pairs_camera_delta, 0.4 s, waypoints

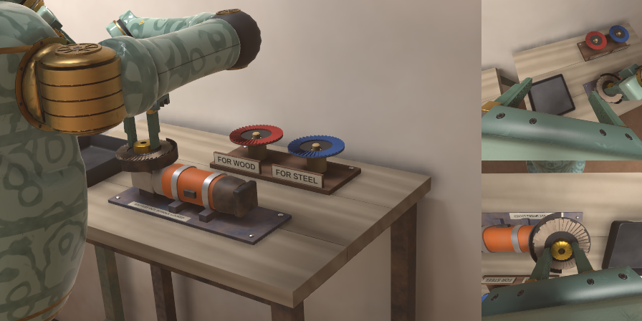R -189 -38 1522, 7 92 38, -91 -10 41, 39. L -340 -224 1616, 60 60 53, 37 38 -85, 110. Base. Camera 645, -7 -92 -38

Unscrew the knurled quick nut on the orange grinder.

R: position x=+0 y=+0 z=-2 rotation rx=-4.0 ry=-51.2 rz=-20.9 grip=-10 | L: position x=+0 y=+0 z=+0 rotation rx=-0.1 ry=-0.1 rz=-0.1 | base forward=+0 left=+0 turn_left=+0.0
